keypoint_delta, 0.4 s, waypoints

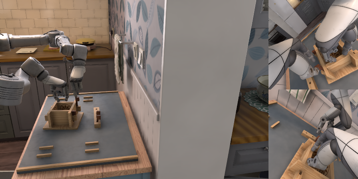R -391 525 1182, 10 99 1, 99 -10 5, 13, tips 15 30 134, 17 71 135, 7 47 81, -11 43 71. L -311 491 1181, 1 100 -1, -3 1 100, 9, tips 16 -32 134, 16 -69 136, 7 -46 74, -11 -43 69. Base. Camera 1467, 0 37 93, 100 0 0

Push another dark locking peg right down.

R500506500497500499506499500t500498502i500500500m500500499r500500500 L501496498498501498498501507t500500500i500501500m500499505r500500502 B500500500
